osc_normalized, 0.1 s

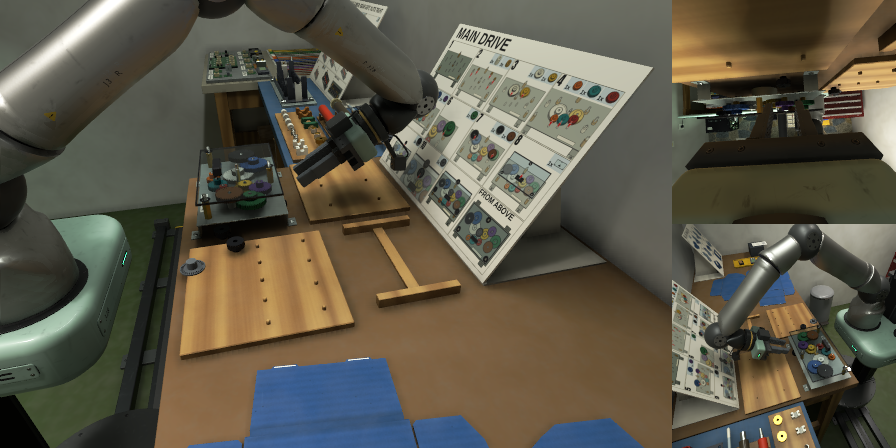R 459 108 64, -85 1 -53, -1 -100 0, 31. Base. Camera 363 -534 362, 19 83 -53, 97 -24 -2

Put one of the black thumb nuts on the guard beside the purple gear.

[-0.017, -0.002, -0.043, 0.000, 0.000, 0.000, 0.43, 0.000, 0.000, 0.000]
